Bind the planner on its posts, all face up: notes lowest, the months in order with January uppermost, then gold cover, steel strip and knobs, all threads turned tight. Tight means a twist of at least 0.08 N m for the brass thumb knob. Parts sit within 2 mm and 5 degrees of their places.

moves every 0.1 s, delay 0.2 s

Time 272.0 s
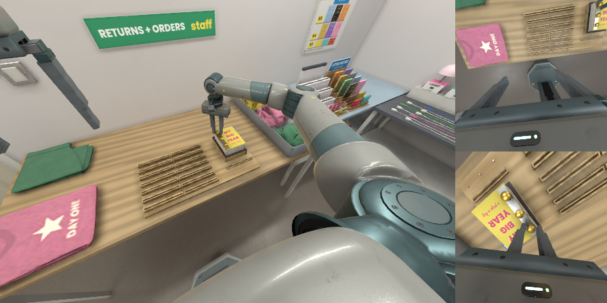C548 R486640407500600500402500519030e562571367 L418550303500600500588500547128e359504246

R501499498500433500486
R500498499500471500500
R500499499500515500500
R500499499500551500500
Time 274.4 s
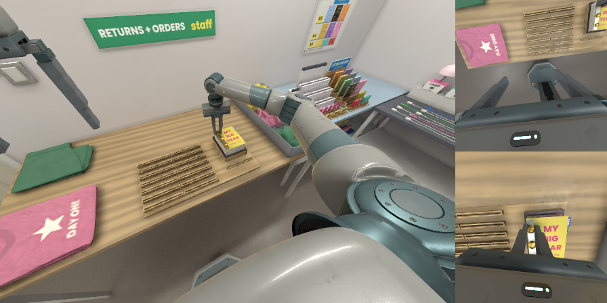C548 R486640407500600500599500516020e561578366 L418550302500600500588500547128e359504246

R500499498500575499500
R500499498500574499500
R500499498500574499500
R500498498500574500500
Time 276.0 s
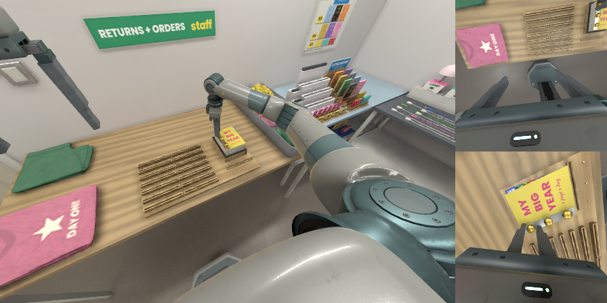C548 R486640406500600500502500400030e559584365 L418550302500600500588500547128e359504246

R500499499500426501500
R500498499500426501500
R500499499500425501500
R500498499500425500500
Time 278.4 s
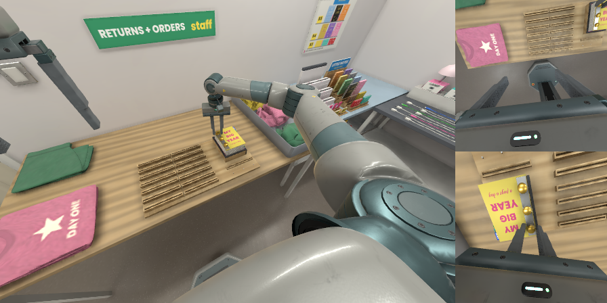C548 R486641407500600500403500477025e562570368 L418550303500600500588500547128e358504246

R500498499500567500500
R500498499500572500494
R500498499500573500500
R501498499500573500500
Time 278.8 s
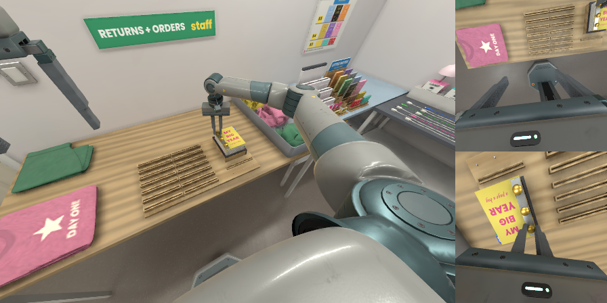C548 R486641407500600500400500508021e562570367 L418550303500600500588500547128e358504246

R501498499500573500500
R501498498500573500500
R501498498500573499500
R501498498500573499500
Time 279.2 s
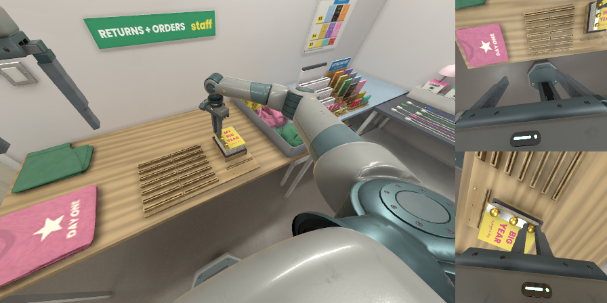C548 R486641407500600500437500577021e562572367 L418550302500600500588500547128e359504246

R501498498500573499500
R501498498500573500500
R501498498500573500500
R501498498500573500500
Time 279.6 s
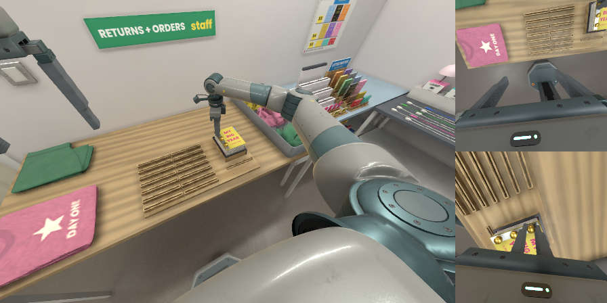C548 R486641406500600500512500599021e561574367 L418550302500600500588500547128e359504246

R501498498500574500500
R500498498500574500500
R500498498499574500500
R500498498499573499500
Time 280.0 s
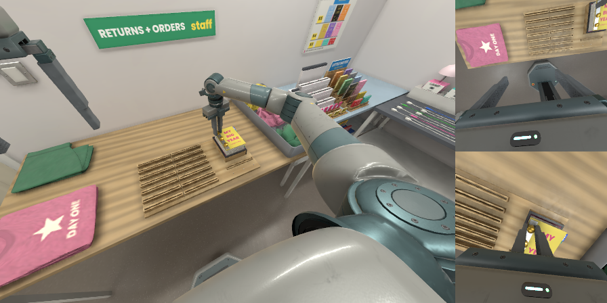C548 R486641407500600500581500559021e561576366 L418550302500600500588500547128e359504246

R500498498500573500500
R500499498500573499500
R500499498500570500500
R500499499500551500500
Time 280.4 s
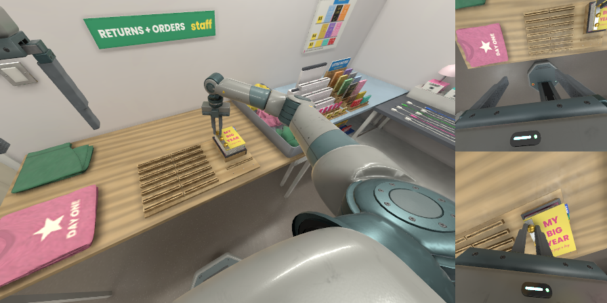C548 R486640407500600500598500482020e560579366 L418550302500600500588500547128e358504246

R501499499500530500500
hold
hold
hold
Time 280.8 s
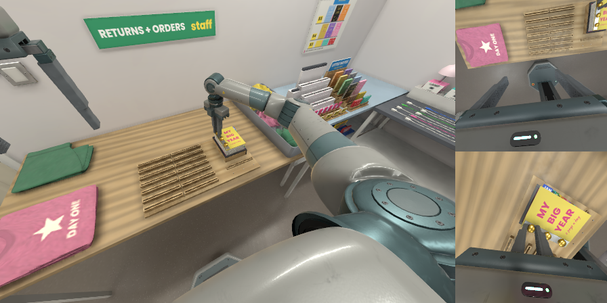C548 R486640407499600500570500428021e560581365 L418550302500600500588500547128e359504246

hold
R501499499500522500500
R501499499500540499500
R501499499500540499500
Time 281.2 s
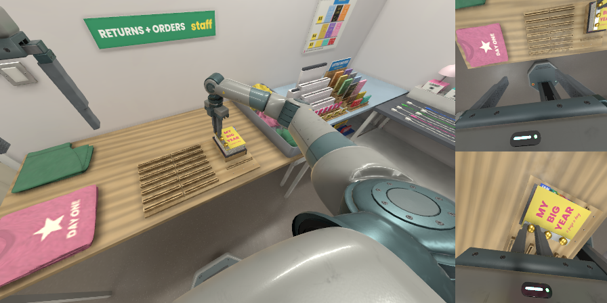C548 R486640406499600500567500426021e560581365 L418550302500600500588500547128e359504246

hold
R501499498500510500500
R501499498
hold
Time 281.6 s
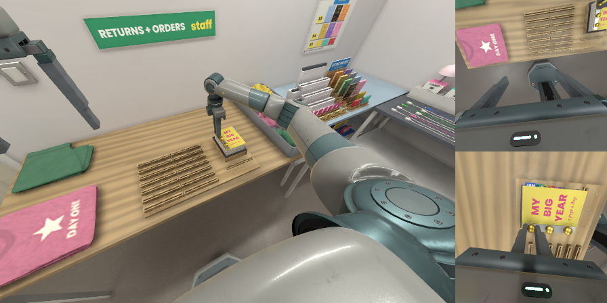C548 R486640407500600500537500407020e560583365 L418550302500600500588500547128e359504246

hold
R501499498500501500510
hold
hold
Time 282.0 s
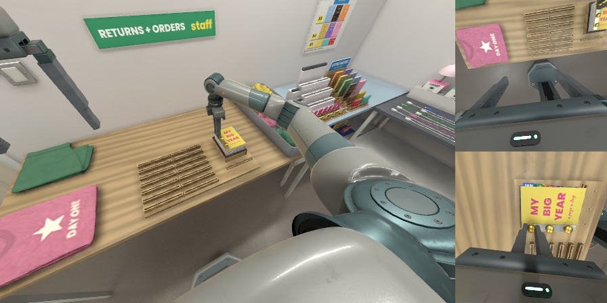C548 R486640407499600500535500406020e560583365 L418550302500600500588500547128e359504246

hold
R500494499
R500484499
R504469496500499500516
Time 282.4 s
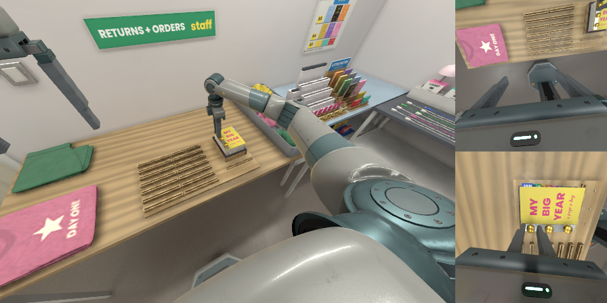C548 R486640406500600500534500406030e560583365 L418550303500600500588500547128e358504246

R509454492e507475506
R516443488500500500535e517462507
R521438484e524454506
R522442484500500500510e525453504
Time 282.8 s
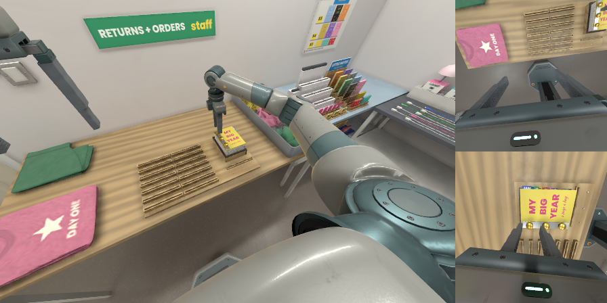C548 R487631405500600500534500406061e561579366 L418550302500600500588500547128e359504246

R519452485e521458502
R513467489e514467501
R507481493
hold
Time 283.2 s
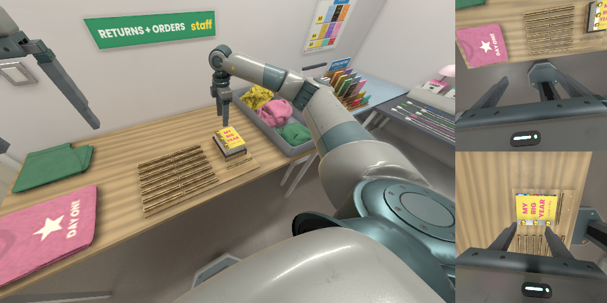C548 R494613401499600501534501406077e569565367 L418550303500600500588500547128e358504246

hold
hold
hold
hold
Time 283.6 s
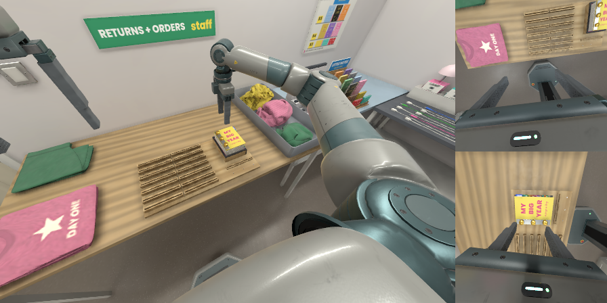C548 R495610400499600500534500406077e572560367 L418550303500600500588500547128e359504246

hold
hold
hold
hold
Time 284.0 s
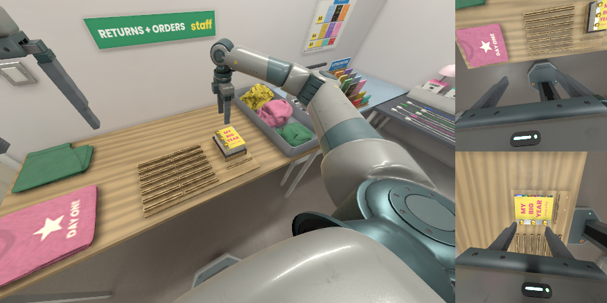C548 R495610400499600500534500406077e572560367 L418550303500600500588500547128e358504246

hold
hold
hold
hold
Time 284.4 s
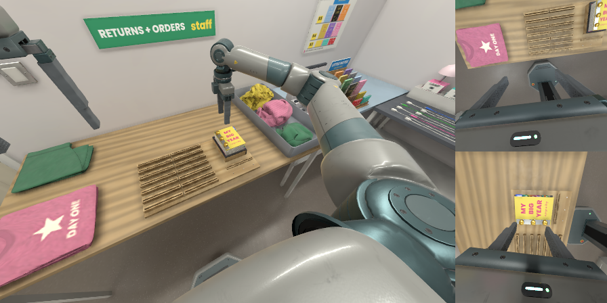C548 R495610400500600500534500406077e572560367 L418550303500600500588500547128e358504246

done
